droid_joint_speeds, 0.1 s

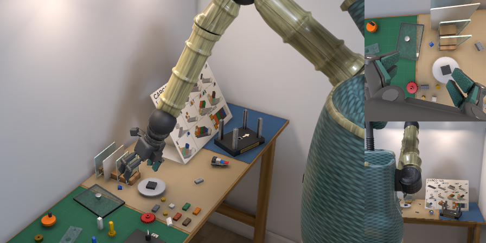R joints 130 -6 19 108 82 10 -52, 762 6 125, 39 11 -92, -25 -94 -22, 112. Torso joints 703. Base. Camera -68 1049 1116, 45 -73 -52, -85 -53 0

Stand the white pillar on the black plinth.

[-0.16, -0.04, 0.51, -0.15, 0.06, 0.64, -0.47, 0.00, 0.010, 0.000, 0.000, 0.00]
